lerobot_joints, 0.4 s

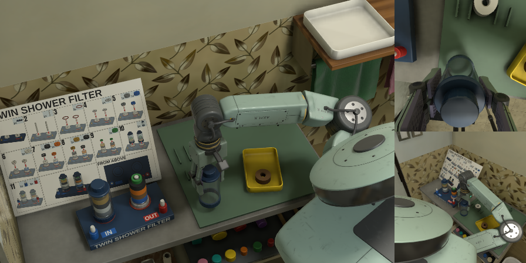R joints 64 110 -67 119 -61 99 -107, 596 11 111, 0 0 -100, -21 -98 0, 56. Torso joints 606. Base. Camera -268 741 1443, 55 -44 -71, -66 -75 -3
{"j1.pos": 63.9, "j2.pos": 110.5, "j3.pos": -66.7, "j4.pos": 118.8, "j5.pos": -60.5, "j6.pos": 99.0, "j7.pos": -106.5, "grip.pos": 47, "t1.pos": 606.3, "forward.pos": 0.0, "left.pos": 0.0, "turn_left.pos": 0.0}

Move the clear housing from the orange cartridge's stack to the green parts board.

{"j1.pos": 64.0, "j2.pos": 109.1, "j3.pos": -68.6, "j4.pos": 120.7, "j5.pos": -62.5, "j6.pos": 97.5, "j7.pos": -106.0, "grip.pos": 40, "t1.pos": 606.3, "forward.pos": -0.1, "left.pos": 0.0, "turn_left.pos": 0.0}
